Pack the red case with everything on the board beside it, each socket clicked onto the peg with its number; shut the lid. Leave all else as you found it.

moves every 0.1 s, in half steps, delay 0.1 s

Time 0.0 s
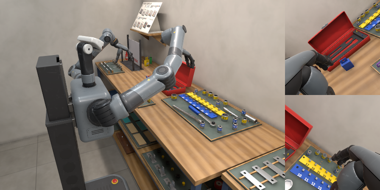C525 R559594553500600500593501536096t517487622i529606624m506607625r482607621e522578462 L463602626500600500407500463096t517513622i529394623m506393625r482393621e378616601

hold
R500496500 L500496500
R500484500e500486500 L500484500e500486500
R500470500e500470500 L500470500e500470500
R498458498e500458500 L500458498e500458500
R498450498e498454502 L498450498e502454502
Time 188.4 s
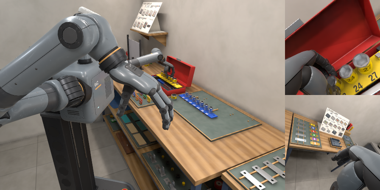C525 R497563357499600500597500475096t517487622i529606623m506607625r482607621e399560357 L551643641501600496407499462020t517469623i525433625m506432624r486457556e448610597

L498506498504500500500
L498508498504500502500
L500510496
L498516496
L498520498
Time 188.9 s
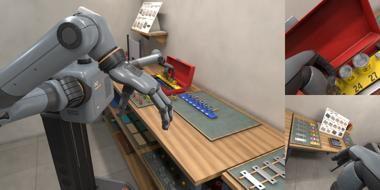C525 R497563357500600500597500475096t517487622i529606623m506607625r482607621e399560357 L551645640500600499407500462020t517469623i525433625m506432624r486457556e448611596

hold
L500520498
R502498502
hold
L500518498
R504500502 L500512498
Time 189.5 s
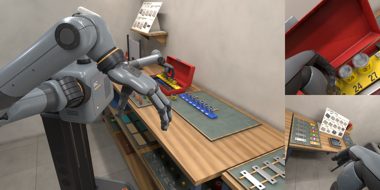C525 R496563356500600500597500475096t517487622i529606623m506607625r482607621e399560357 L551645640501600500407501462020t517469623i525434624m506432624r486457556e448611596

Lt506462481i498521492m500520491
L500510498t502486496i499507498m500507498
Lt500501500i500499500m500499500
Li500499500m500499500
L498510498t500501500i500498500m500498500
L496508500t501501500i500498500m500498500
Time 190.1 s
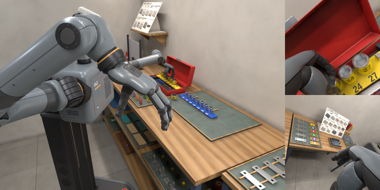C525 R496563356500600500597500475096t517487622i529606623m506607625r482607621e399560357 L552646640500600499407500462025t516472624i525432625m506430625r486457556e448611596

R502500500 Lt501506500i501494500m500495500r500501502
Lt501510500i501493500m500492500r500501505
R500500500 Lt500507500i500496500m500494500r500501505
Li500499500m500499500r500501505
Li500501500m500503500r500501505
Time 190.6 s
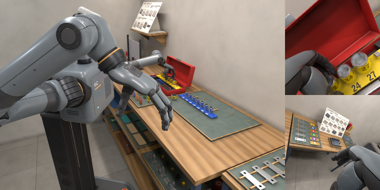C525 R497563356500600500597500475096t517487622i529606623m506607625r482607621e399560357 L551647640500600499407499462040t517480624i526425625m506422625r487458561e448611596

Lm500504500r500501504
L500496500t500499500r500501503
L498476500
L496452492500502500500t500503500i500497500m500497500
L496442462500514500500t500507500i501494500m500494500
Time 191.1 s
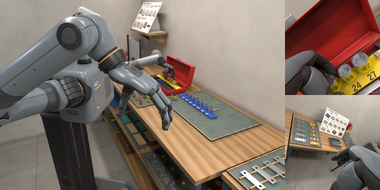C525 R497563357500600500597500475096t517487622i529606623m506607625r482607621e399560357 L551643640500600499407499462038t517480624i526426625m506426625r487460566e447610597

L496448428500528500500m500494500e480486504
L496476398500540500500t500504500
R500500500 L498504382500546500500m500499500
L500516376500548502500i500499500
L502518374500548502500
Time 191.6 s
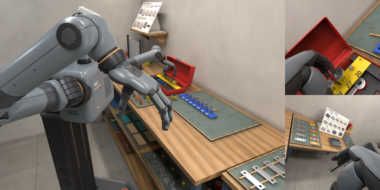C525 R497563356500600500597500475096t517487622i529606623m506607625r482607621e399560357 L550635620500600499401500488050t517487624i527420625m506419625r487460566e442610596

L502520372498548500500
L500520372498548500500
L500518376498548500500e510500500
L502516384498544502500
L502512408498534500500
